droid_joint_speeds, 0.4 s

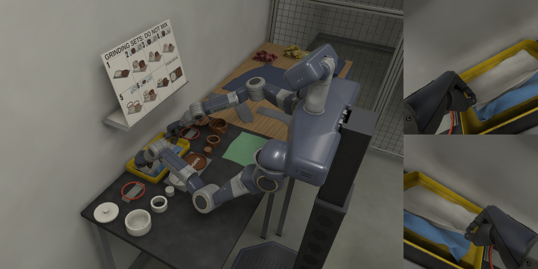R joints 22 78 -104 55 65 -39 53, 684 -107 51, 0 17 -99, 100 -1 0, 0, tips 15 38 126, 17 53 126, 7 45 63, -10 43 56, -22 41 51. L joints 6 48 -25 54 20 -60 18, 688 102 53, 0 -21 -98, -100 0 0, 0, tips 14 -40 125, 17 -51 125, 7 -44 67, -10 -41 60, -21 -40 54. Torso joints 603. Base. Camera -92 982 1170, 38 -68 -63, -87 -49 1

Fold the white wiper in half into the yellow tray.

[0.02, 0.00, 0.00, 0.03, -0.02, 0.01, 0.02, 1.00, 0.000, 0.000, 0.000, 0.000, 0.000, 0.000, 0.000, 0.000, 0.000, 0.000, 0.000, 0.000, 0.000, 0.000, 0.000, 0.01, -0.02, 0.00, 0.03, -0.01, 0.02, 0.00, 1.00, 0.001, 0.015, 0.001, -0.001, -0.016, 0.003, 0.000, 0.000, 0.003, 0.000, 0.000, 0.003, 0.000, 0.000, 0.000, 0.000, 0.000, 0.000, 0.000]
